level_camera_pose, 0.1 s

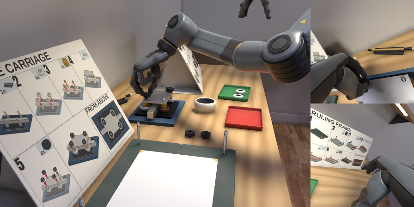R 411 102 1366, 0 100 0, -74 0 68, 96, tips 17 -13 122, 29 106 123, 6 107 125, -18 107 121. L -28 303 977, 0 100 -1, 98 0 20, 13, tips 18 -34 122, 25 -63 124, 6 -64 123, -13 -42 57. Camera 395, 0 34 94, 100 0 0
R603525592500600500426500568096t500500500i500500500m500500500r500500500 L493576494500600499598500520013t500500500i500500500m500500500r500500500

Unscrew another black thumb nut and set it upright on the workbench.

L493576494500600498598501521000t501488497i499505498m500507497r500499499
